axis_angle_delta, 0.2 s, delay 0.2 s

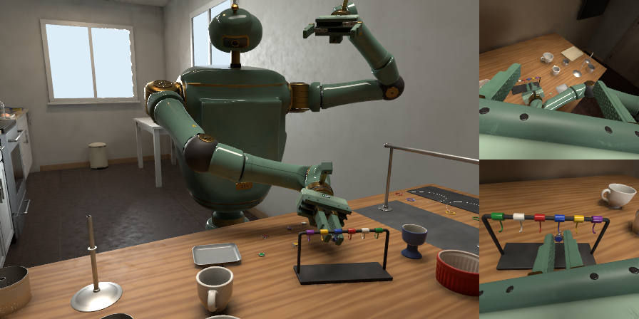R 630 -16 71, 88 -38 -28, -30 -91 30, 15. L 375 140 498, 60 -72 -34, -75 -66 6, 110. Camera 1128 -429 366, -90 38 -22, 39 92 0

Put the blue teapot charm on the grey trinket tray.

right position: -1.1 0.5 1.6; rotation: 0.38 0.92 -0.07 6.5; gripper: 1.1
left position: 0.0 0.0 0.0
